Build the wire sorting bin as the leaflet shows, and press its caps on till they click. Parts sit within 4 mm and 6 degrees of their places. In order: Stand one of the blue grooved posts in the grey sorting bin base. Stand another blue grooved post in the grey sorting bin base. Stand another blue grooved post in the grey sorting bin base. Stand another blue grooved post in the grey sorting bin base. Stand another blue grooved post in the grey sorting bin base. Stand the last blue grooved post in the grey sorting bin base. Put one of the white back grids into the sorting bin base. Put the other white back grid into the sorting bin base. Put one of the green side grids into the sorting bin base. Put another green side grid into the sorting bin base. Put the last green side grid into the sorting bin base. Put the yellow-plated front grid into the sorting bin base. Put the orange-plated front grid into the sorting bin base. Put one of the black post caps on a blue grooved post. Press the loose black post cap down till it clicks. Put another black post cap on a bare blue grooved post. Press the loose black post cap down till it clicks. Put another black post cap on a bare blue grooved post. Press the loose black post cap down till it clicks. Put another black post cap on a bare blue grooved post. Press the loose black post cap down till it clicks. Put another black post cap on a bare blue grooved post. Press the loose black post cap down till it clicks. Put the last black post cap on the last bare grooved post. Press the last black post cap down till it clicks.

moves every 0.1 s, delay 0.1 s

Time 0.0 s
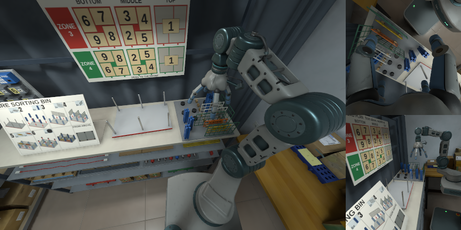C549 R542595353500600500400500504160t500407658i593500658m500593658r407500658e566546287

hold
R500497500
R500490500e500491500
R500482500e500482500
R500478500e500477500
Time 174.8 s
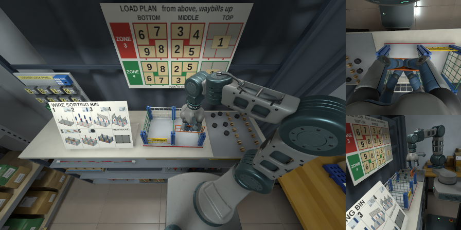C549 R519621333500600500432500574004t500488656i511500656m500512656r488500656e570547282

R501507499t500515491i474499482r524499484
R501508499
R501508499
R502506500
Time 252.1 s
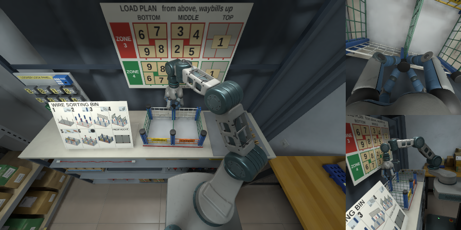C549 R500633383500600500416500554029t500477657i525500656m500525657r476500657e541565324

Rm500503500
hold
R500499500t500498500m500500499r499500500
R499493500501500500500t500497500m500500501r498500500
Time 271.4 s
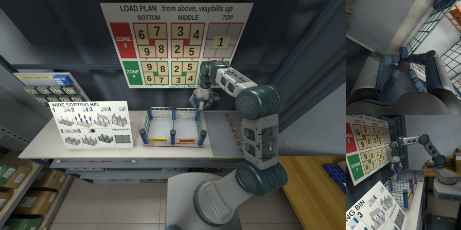C549 R543633382500600500402500518037t500473657i529500656m500529657r473500656e564560314

R500495500t500497501m500501501
R500484500i501500501
R500472495t500487500i513500500m500513500r487500500
R500464487t500476500i524500500m500524500r475500500
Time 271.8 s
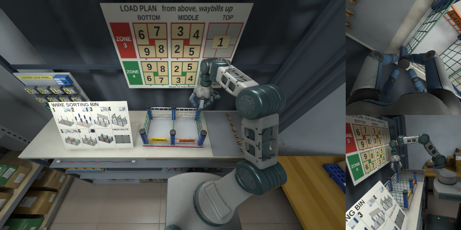C549 R543627381500600500402500519046t500467658i532500657m500532658r468500657e564559312

R500465475t500468500i532500500m500533500r467500500
R500474461m500525500
R500482452
R500485449i506500500
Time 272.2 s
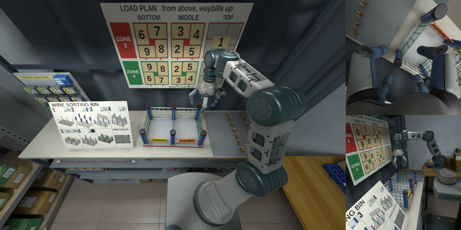C549 R543616369500600501402500518105t500437658i561500658m500561658r439500658e566554303

R500486450
R500487452
R500489458
R500492469
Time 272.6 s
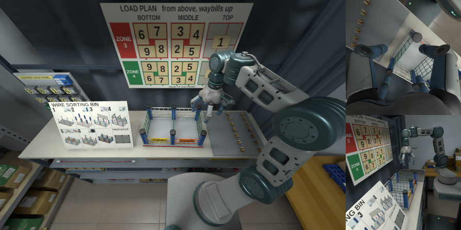C549 R542610349500600501402500519110t500436658i564500658m500564658r436500657e571548285

R500495481
R500498492
hold
hold
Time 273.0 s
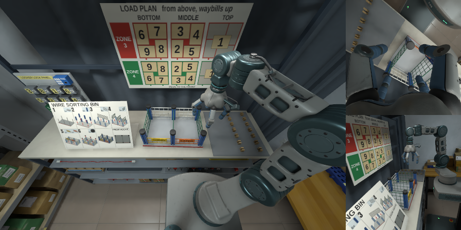C549 R542608342500600500402500518110t500436658i564500658m500564658r436500657e574547277

hold
hold
hold
hold
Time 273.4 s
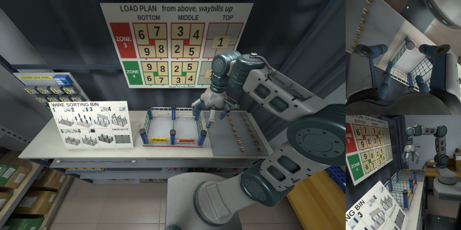C549 R542608342500600500402500519110t500436658i564500658m500564658r436500657e574547277

hold
hold
hold
hold
